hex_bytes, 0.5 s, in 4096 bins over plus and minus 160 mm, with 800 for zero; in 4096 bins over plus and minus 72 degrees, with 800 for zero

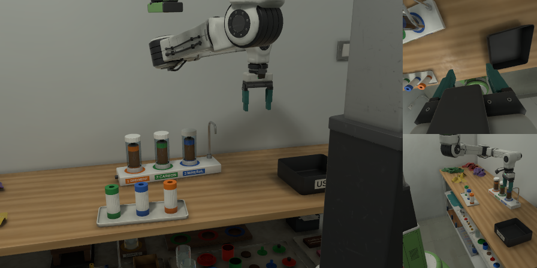R 194 322 1424, 0 100 0, 98 0 20, 74. Base. Camera 613, 0 28 96, 100 2 0

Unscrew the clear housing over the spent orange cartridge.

95428B8EF7FB7FEC143BE800800800
